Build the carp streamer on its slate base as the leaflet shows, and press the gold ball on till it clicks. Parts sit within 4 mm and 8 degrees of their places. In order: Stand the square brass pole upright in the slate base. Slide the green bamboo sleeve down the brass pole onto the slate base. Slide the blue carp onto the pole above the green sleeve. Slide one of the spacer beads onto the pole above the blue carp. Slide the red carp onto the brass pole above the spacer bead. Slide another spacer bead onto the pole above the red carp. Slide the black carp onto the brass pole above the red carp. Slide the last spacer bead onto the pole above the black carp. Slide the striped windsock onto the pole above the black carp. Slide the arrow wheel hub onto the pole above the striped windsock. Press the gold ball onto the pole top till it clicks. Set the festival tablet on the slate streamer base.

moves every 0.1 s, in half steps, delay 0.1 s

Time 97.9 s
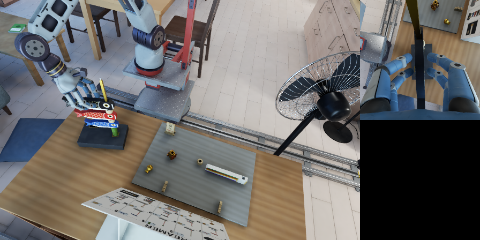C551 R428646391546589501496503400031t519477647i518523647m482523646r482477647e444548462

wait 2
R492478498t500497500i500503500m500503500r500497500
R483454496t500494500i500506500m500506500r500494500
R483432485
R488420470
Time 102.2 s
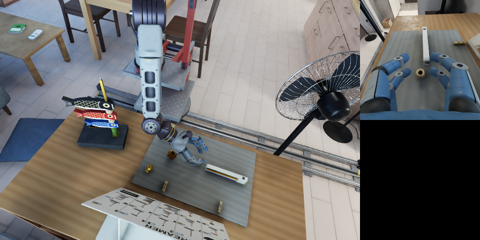C551 R540691361583550474470500405042t519471647i518529647m482529646r482471647e482576422

R509536496
R508532497
R506520498
hold
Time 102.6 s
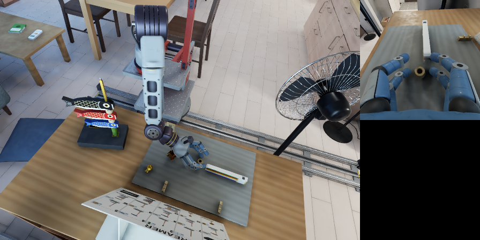C551 R541697361583550474470500405042t519471647i518529647m482529646r482471647e483581419

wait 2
Rm500498501r500502501
Rm500494499r500506499
hold
Rm500494499r500506499
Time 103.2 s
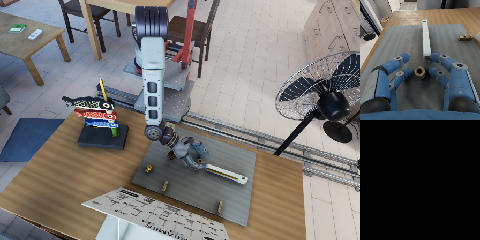C551 R541697361582550474470500405042t519471647i518529647m482525646r482475646e484581418

Rm500494499r500506499
Rm500494499r500506499
Rm500494499r500506499
Rm500494498r500506498
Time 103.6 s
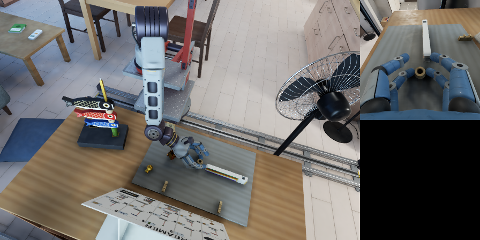C551 R541697361582550474470500405042t519471647i518529647m482519645r482480646e484581418

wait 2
R498476501
R497450502
R489428505
R479418511
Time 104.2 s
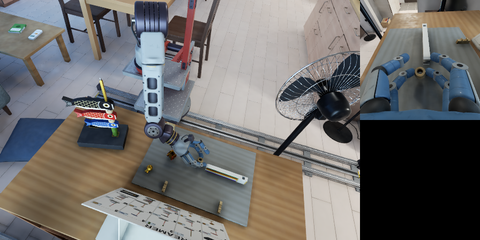C551 R541692361583550473469500405042t519471647i518529647m482519645r482481645e483577421

R466408517
R458406523
R456404524
R453404523
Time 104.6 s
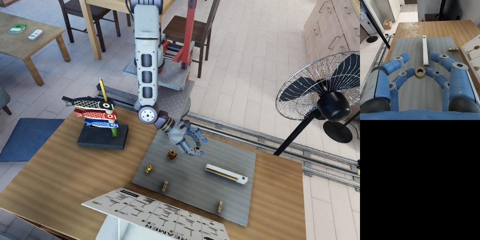C551 R533670365582550473469500405042t519471647i518529647m482519645r482481645e476559437

R453404523
R450404523
R446408523
R441412524
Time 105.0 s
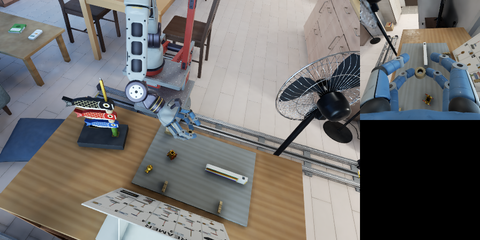C551 R522649370582550473469500405042t519471647i518529647m482519645r482481645e470548453

R436416522
R430422521
R420432521
R413442520
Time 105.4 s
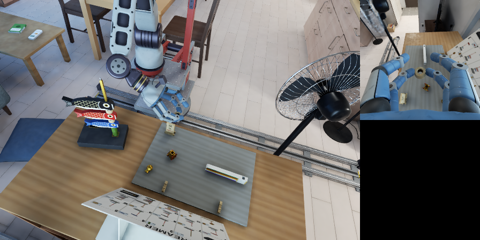C551 R510633375582550473469500405042t519471647i518529647m482519645r482481645e467542464

R407454518
R401462516
R398464516
R398462519
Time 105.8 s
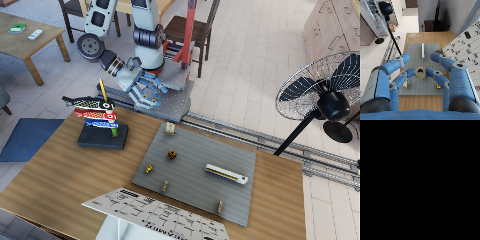C551 R489622379582550474470500405042t519471647i518529647m482519645r482481645e461540471

R400462522
R403460523
R405458523
R408458524
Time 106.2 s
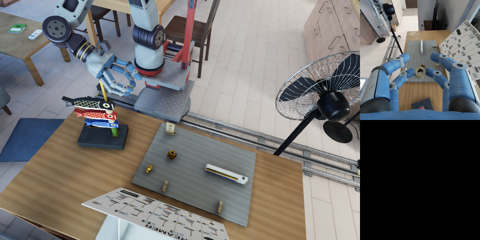C551 R465612384582550474470500405042t519471647i518529647m482519645r482481645e454540475

R420464521
R439472516
R465484508
R485494503
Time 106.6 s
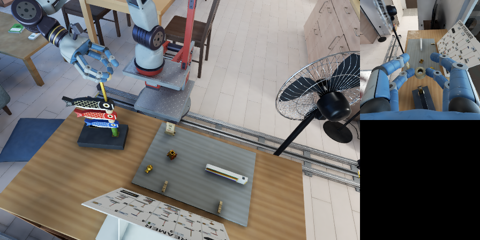C551 R450606388582550474470500405042t519471647i518529647m482519645r482481645e450540476

hold
R500500500
hold
hold
R487508506501500497500
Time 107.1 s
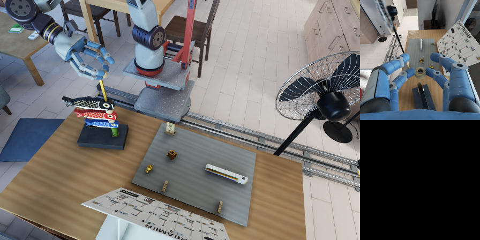C551 R448605389582550474470500405042t519471647i518529647m482519645r482481645e449541476

R476518511500500496500
R479526509
R491526504
R498528501
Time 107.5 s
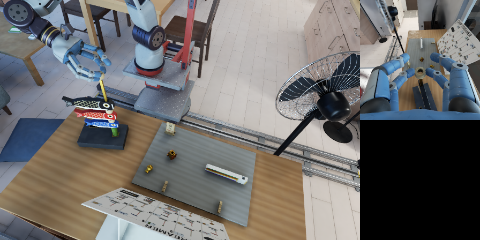C551 R444610390583549474470500405042t519471647i518529647m482519645r482481645e446542474

R500532500
R502542499
R502554499
R502570499
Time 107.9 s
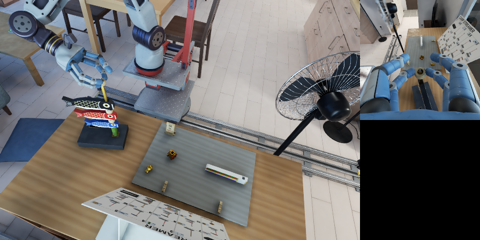C551 R444619390583548474470500405042t519471647i518529647m482519645r482481645e444544471

R500578500
R500564500
R500546500
R502532499
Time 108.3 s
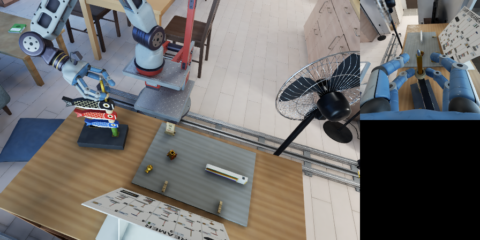C551 R444633390583548474470500405042t519471647i518529647m482519645r482481645e440547466

R500524500
R500512500
hold
hold
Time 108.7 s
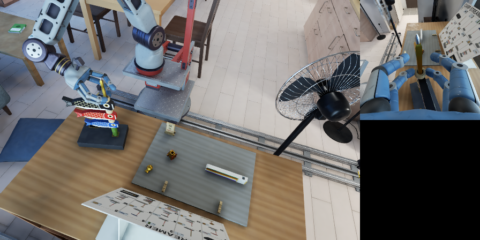C551 R444636390583548474470500405042t519471647i518529647m482519645r482481645e439548465

hold
Rm500502499r500497499
Rr500498499
Rm500502499r500498499
Rm500503500r500496500
Rm500505501r500495501
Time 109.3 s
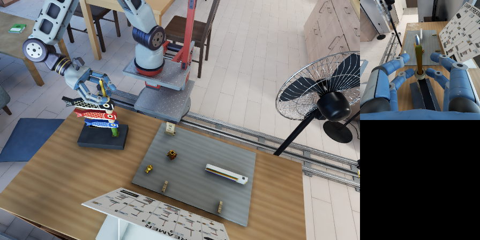C551 R444636390583549474470500405042t519471647i518529647m482521644r482478644e439548465

Rm500506501r500494501
Rm500506501r500495501
Rm500504501
Rr500498501
